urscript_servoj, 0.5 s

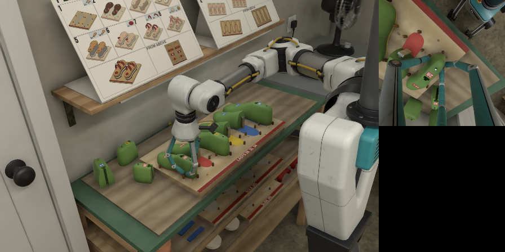R joints 87 33 -93 122 78 -88 -12, 495 -33 55, 6 -1 -100, -20 98 -2, 30, tips 0 -42 199, 7 7 198, -11 6 198. Torso joints 319. Base. Camera -148 606 785, 59 -61 -53, -74 -67 -5
servoj([1.5133, 0.5694, -1.6262, 2.1338, 1.3637, -1.5350, -0.2011])
rq_move(211)
set_thumb([0.000, -0.042, 0.199])
set_index([0.007, 0.007, 0.198])
set_middle([-0.011, 0.006, 0.198])
set_torso([0.319])
set_base([0.000, 0.000, 0.0000])

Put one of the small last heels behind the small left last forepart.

servoj([1.5098, 0.5688, -1.6274, 2.1301, 1.3624, -1.5338, -0.1985])
rq_move(190)
set_thumb([0.000, -0.049, 0.199])
set_index([0.017, 0.011, 0.198])
set_middle([-0.021, 0.012, 0.198])
set_base([0.000, 0.000, -0.0001])
